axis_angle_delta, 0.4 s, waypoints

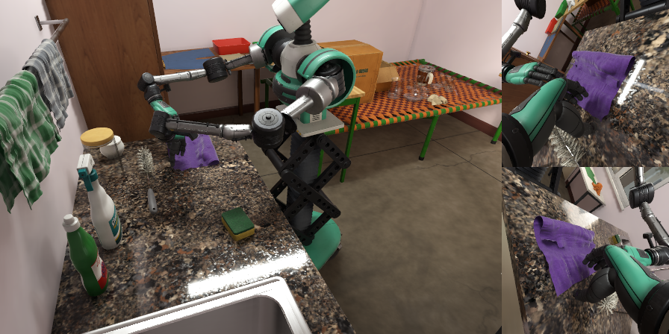R 559 -59 200, 14 22 -96, -67 74 7, 58, tips 15 10 125, 21 83 126, 4 83 125, -13 83 122, -28 85 109. L 556 105 187, 13 -9 -99, 49 87 -1, 59, tips 14 -10 124, 22 -84 126, 4 -84 126, -13 -81 122, -28 -85 109. Base. Camera 606 1126 826, -26 -78 -57, -95 32 -1

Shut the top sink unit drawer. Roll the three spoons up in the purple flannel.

right position: -0.1 0.3 -0.1; rotation: -0.20 0.27 -0.94 27.7; thumb: 0.0 0.0 0.0; index: 0.0 0.0 0.0; middle: 0.0 0.0 0.0; ring: 0.0 0.0 0.0; little: 0.0 0.0 0.0
left position: -0.1 -1.6 0.5; rotation: 0.09 0.29 0.95 19.6; gripper: 5.8; thumb: 0.1 -0.1 0.0; index: 0.0 -0.1 0.0; middle: -0.1 0.0 0.0; ring: 0.0 -0.2 -0.1; little: 0.0 -0.1 0.0
